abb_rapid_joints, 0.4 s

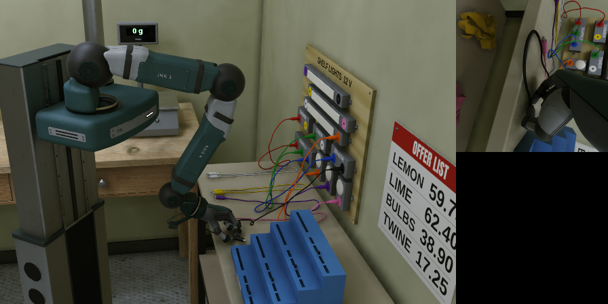R joints -33 92 118 -89 -63, 388 184 2, 75 -16 -64, 20 98 0, 1, tips 17 35 106, 19 57 107, 6 45 63. Torso joints 901. Base. Camera 879 -1002 854, -37 83 -41, 91 41 2
MoveAbsJ [-32.9,92.2,118.2,-89.4,-63.4], vmax, fine, tool0;
g_MoveTo 1.5;
Set_thumb [16.9,34.8,105.7];
Set_index [18.7,57.3,106.8];
Set_middle [6.5,45.2,62.6];
Set_torso [900.7];
Set_base [0.0,0.0,0.0];

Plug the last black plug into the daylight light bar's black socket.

MoveAbsJ [-32.9,92.4,118.0,-89.4,-63.4], vmax, fine, tool0;
g_MoveTo 0.9;
Set_thumb [17.0,33.7,105.8];
Set_index [18.6,58.2,106.8];
Set_middle [6.5,44.4,63.2];
